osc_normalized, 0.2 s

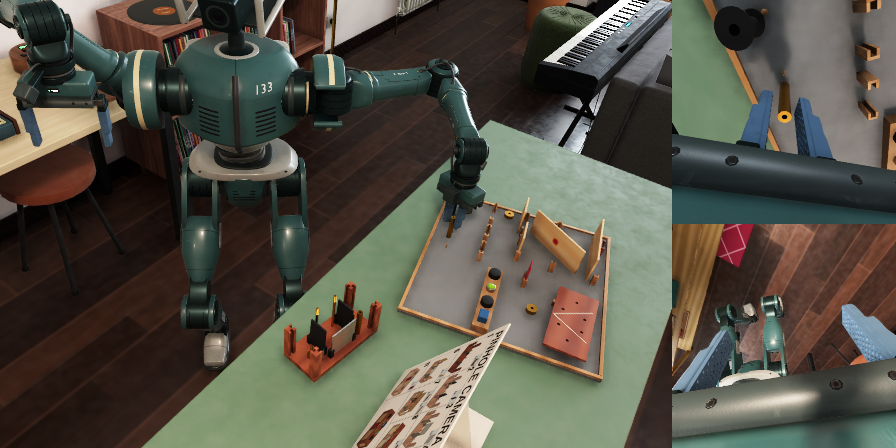R 393 -276 395, 0 0 -100, 0 -100 0, 110. L 244 529 63, 0 -1 -100, 85 53 0, 24. Base. Camera 1298 68 976, -75 12 -65, 10 99 7

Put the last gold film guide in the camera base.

[0.000, 0.000, 0.000, 0.000, 0.000, 0.000, -1.00, 0.001, -0.005, -0.002, 0.000, 0.000, 0.000, 1.00, 0.000, 0.000, 0.000]
